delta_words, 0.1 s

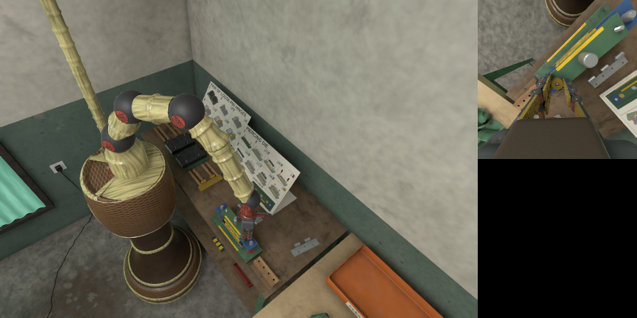R 65 1206 597, 0 100 0, 7 0 100, 26. Base. Camera 2173, 2 76 65, 100 -3 0

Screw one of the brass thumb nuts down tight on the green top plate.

R left 1 up 1 cw 3 close 26 B500500500
